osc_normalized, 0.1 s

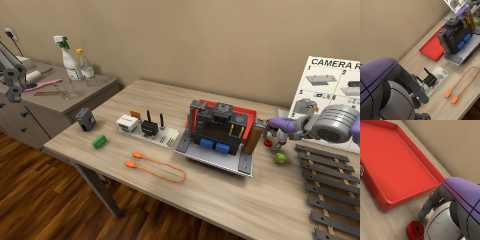R 569 -332 18, 7 1 -100, 99 14 7, 26, tips 15 18 124, 15 75 126, 6 44 75, -10 40 66. L 388 276 319, 0 0 -100, -77 64 0, 14, tips 15 -32 124, 23 -61 126, 7 -62 125, -10 -40 66. Base. Head 0 40. Camera 189 0 439, 77 0 -64, 0 -100 0

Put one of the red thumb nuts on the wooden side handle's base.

[0.000, 0.000, 0.000, 0.000, 0.000, 0.000, 0.51, 0.000, 0.020, 0.000, 0.002, -0.021, 0.000, 0.000, 0.000, 0.000, 0.000, 0.000, 0.000, 0.000, 0.000, 0.000, 0.000, 0.000, 0.000, 0.70, 0.000, 0.000, 0.000, 0.000, 0.000, 0.000, 0.000, 0.000, 0.000, 0.000, 0.000, 0.000, 0.000, 0.000, 0.000, 0.000, 0.000]
